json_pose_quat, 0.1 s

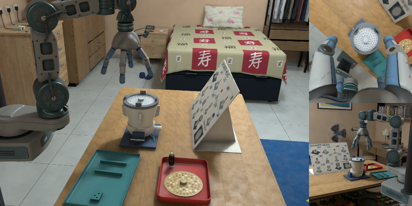R 493 88 300, 0 0 -100, -14 -99 0, 160, tips 0 -94 157, 94 0 158, 0 93 157, -93 0 158. Base. Camera 554 -1037 675, 4 91 -41, 100 -4 1
{"arm": {"position": [0.493, 0.088, 0.300], "rotation": [0.001, -0.998, 0.068, -0.002], "gripper": 0.160, "thumb": [0.000, -0.094, 0.157], "index": [0.094, 0.000, 0.158], "middle": [0.000, 0.093, 0.157], "ring": [-0.093, 0.000, 0.158]}, "base": [0.000, 0.000, 0.000]}

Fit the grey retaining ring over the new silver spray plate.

{"arm": {"position": [0.487, 0.087, 0.303], "rotation": [-0.002, -0.998, 0.068, 0.001], "thumb": [0.000, -0.093, 0.157], "middle": [0.000, 0.094, 0.158], "ring": [-0.093, 0.000, 0.157]}}
